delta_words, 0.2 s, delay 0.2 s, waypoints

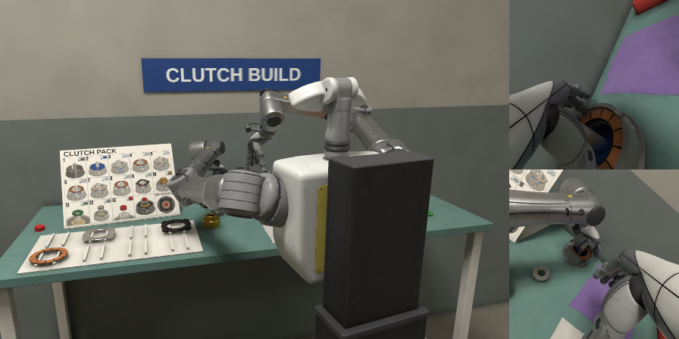R 3 351 1420, 0 100 0, -37 0 93, 104, tips 9 -10 133, 25 112 135, 7 113 135, -11 113 131. L -156 518 1665, 0 100 6, -52 5 -85, 104, tips 9 11 131, 27 -134 124, 8 -107 137, -15 -138 121. Base. Camera 564, 0 25 97, 100 0 0

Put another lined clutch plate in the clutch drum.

R right 0 tipaway 0 L right 0t500501500i500498498m500497500r500498498
